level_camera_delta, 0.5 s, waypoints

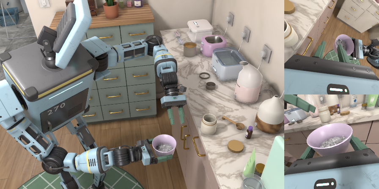R 49 933 809, 94 14 31, 32 -1 -95, 100. L 113 841 887, 12 63 -77, -94 -18 -29, 40. Camera 1792, -4 60 80, 100 6 0

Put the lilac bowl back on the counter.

R500499500500500500494 L476509462499508503500
